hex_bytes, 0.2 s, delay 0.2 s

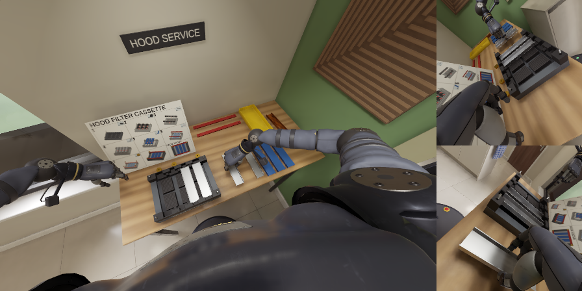R 72 698 302, 0 100 0, -93 0 -38, 24, tips 15 19 124, 15 73 125, 6 44 68, -10 40 60, -21 40 55. L -433 609 198, 0 100 0, -93 0 -38, 40, tips 15 -9 124, 15 -84 126, 6 -44 74, -10 -40 66, -21 -39 60. Base. Head -18 58. Camera 747, 0 85 53, 100 0 0

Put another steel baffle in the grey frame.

80398D72A800800800E6C8008008008008008008008017DC8008008007FA80C7E980080080080080080096B800800800800800800800800800800800800800800800800800800800800
